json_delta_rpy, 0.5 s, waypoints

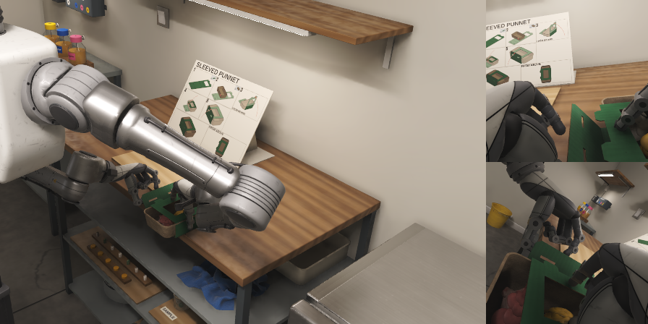R 440 -191 46, 15 29 -95, 42 85 32, 69, tips 9 -9 132, 17 106 136, 7 47 80, -11 44 71. L 450 -70 46, 31 -46 -83, -95 -14 -28, 29, tips 15 -19 122, 16 -81 124, 7 -47 80, -11 -44 71. Base. Camera -560 -1036 903, 74 48 -47, 57 -82 6

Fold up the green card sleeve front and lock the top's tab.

{"right": {"position": {"x": 0.4, "y": 0.2, "z": -1.2}, "rotation": {"roll": -0.3, "pitch": 0.2, "yaw": 0.0}, "grip": 0.52, "thumb": {"thumb_x": 0.9, "thumb_y": 3.3, "thumb_z": 0.1}, "index": {"index_x": 0.6, "index_y": -4.2, "index_z": 1.1}, "middle": {"middle_x": 0.0, "middle_y": 0.0, "middle_z": 0.1}, "ring": {"ring_x": 0.0, "ring_y": 0.0, "ring_z": 0.1}}, "left": {"position": {"x": -5.0, "y": -26.2, "z": -3.1}, "rotation": {"roll": -8.9, "pitch": 13.2, "yaw": -16.1}, "grip": 0.27, "thumb": {"thumb_x": -0.1, "thumb_y": -0.6, "thumb_z": -0.2}, "index": {"index_x": -0.2, "index_y": -0.2, "index_z": 0.1}, "middle": {"middle_x": 0.0, "middle_y": 0.0, "middle_z": 0.1}, "ring": {"ring_x": 0.0, "ring_y": 0.0, "ring_z": 0.1}}}
